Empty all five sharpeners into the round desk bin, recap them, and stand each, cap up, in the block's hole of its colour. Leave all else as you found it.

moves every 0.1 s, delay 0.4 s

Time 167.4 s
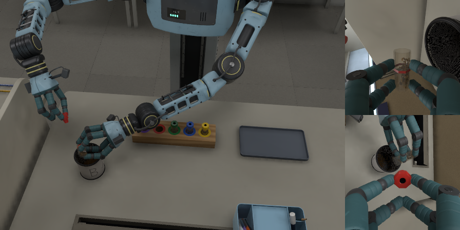C548 R412703431531580448487449415018t519483629i519517630m481505625r481496625e392662537 L432722413412522459537587467017t518516629i519483631m481483630r481516630e547691472

hold
Rt500533481
L501499501
hold
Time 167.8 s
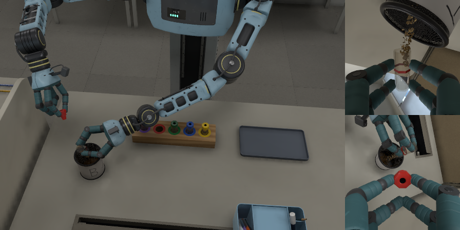C548 R411702435524582448469455416018t519483629i519517630m481505625r481496625e392662540 L432721413412523459547538420017t518516629i519483631m481483630r481516630e547690472

hold
hold
hold
L502499501
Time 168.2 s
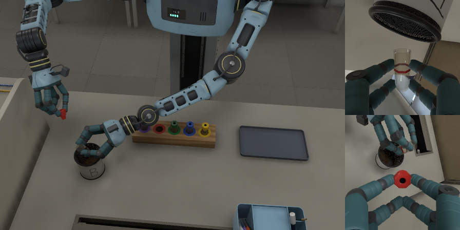C548 R411702435524582448468456416018t519483629i519517630m481505625r481496625e392662540 L432721413412522459547533418017t518516629i519483631m481483630r481516630e547690472

L503499502
L504499502
hold
L503499501
